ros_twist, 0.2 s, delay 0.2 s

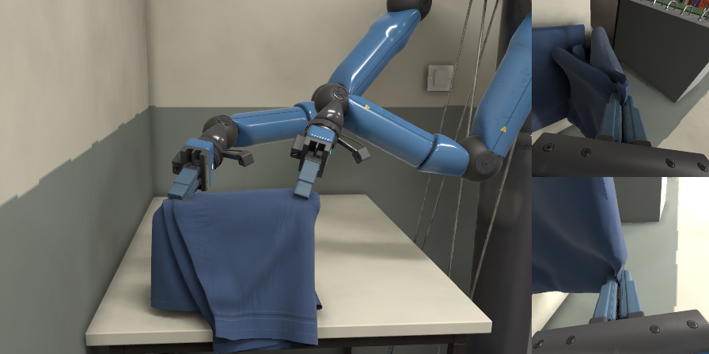R 795 38 217, 63 67 -39, 16 38 91, 7. L 589 124 220, 57 46 -68, 27 67 69, 7. Base. Camera 1064 936 466, -43 -87 -22, -90 44 1

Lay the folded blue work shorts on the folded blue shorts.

right_twist: {linear: {x: -0.024, y: -0.061, z: -0.024}, angular: {x: -0.01, y: 0.02, z: 0.02}}
right_gripper: {position: 0.004}
left_twist: {linear: {x: -0.022, y: -0.062, z: -0.023}, angular: {x: 0.05, y: 0.01, z: 0.01}}
left_gripper: {position: 0.004}
cmd_vel: {linear: {x: 0.000, y: 0.000}, angular: {z: 0.00}}
